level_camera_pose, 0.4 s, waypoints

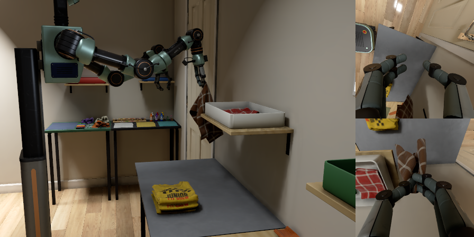R 126 109 1605, 19 98 6, -21 -1 98, 0, tips 0 -6 146, 12 4 146, -12 5 147. L -83 166 2002, 18 98 7, 84 -19 50, 31, tips 0 24 145, 12 -23 147, -12 -23 146. Base. Camera 1413, 0 18 98, 100 -1 0
R531527651519598506479499598000t500500500i500500500m500500500 L479541750518598507584481550031t500500500i500500500m500500500 B500500500

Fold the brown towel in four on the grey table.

R532528652519598506479498598000t500526484i500481490m500479489 L480542751518598507584481550031t500499500
